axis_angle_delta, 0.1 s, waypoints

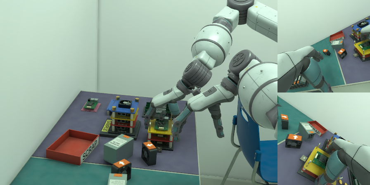R 693 -330 63, 0 0 -100, 96 -27 0, 64, tips 21 0 154, 21 113 155, 9 54 92. L 641 -50 179, 0 0 -100, -100 0 0, 119, tips 22 14 152, 30 -130 154, 6 -130 154. Camera 1000 915 695, -15 -92 -36, -99 15 5

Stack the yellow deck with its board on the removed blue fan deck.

right position: 0.0 0.0 0.0; rotation: 0.13 -0.99 -0.02 0.3; gripper: 4.7; thumb: 0.1 1.6 0.1; index: 0.2 -2.0 0.0; middle: 0.0 -0.1 -0.3
left position: 0.0 0.1 0.0
